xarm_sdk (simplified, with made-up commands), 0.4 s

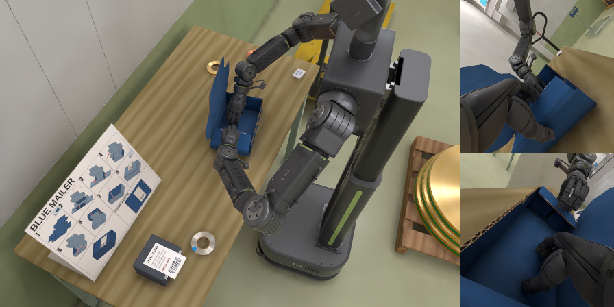R 417 -71 15, 1 0 -100, 4 100 0, 56, tips 13 6 105, 18 74 105, 4 76 105, -10 78 102, -23 79 90. L 390 93 76, 21 -40 -89, -4 91 -41, 61, tips 12 -2 105, 18 -75 105, 3 -76 105, -11 -76 102, -23 -77 91. Base. Camera 114 932 1328, 18 -52 -83, -94 -33 1
right.set_servo_cartesian([416.5, -70.7, 14.7, -180.0, 0.3, 177.8])
right.set_gripper_position(594)
right.move_thumb(12.7, 5.8, 104.7)
right.move_index(17.7, 73.9, 105.3)
right.move_middle(3.6, 75.5, 104.8)
right.move_ring(-10.4, 78.4, 102.2)
right.move_little(-22.7, 78.5, 90.4)
left.set_servo_cartesian([390.2, 92.9, 76.2, -155.2, 10.2, -172.5])
left.set_gripper_position(642)
left.move_thumb(12.4, -2.0, 104.6)
left.move_index(17.8, -75.2, 105.1)
left.move_middle(3.2, -75.9, 104.9)
left.move_ring(-10.7, -75.7, 102.4)
left.move_little(-23.4, -77.3, 90.9)
base.move(0.0, 0.0, 0.0)

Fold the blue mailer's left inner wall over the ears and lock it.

right.set_servo_cartesian([416.0, -72.1, 7.2, -179.8, 0.1, 177.8])
right.set_gripper_position(652)
right.move_thumb(12.7, 3.3, 104.7)
right.move_index(17.7, 76.4, 105.2)
right.move_middle(3.6, 77.5, 104.8)
right.move_ring(-10.3, 78.6, 102.2)
right.move_little(-22.9, 79.7, 89.8)
left.set_servo_cartesian([394.6, 69.2, 69.4, -166.0, 15.7, -172.6])
left.set_gripper_position(632)
left.move_thumb(12.5, -3.0, 104.7)
left.move_index(17.8, -75.4, 105.1)
left.move_middle(3.2, -76.0, 104.9)
left.move_ring(-10.6, -75.3, 102.4)
left.move_little(-23.4, -76.9, 91.1)
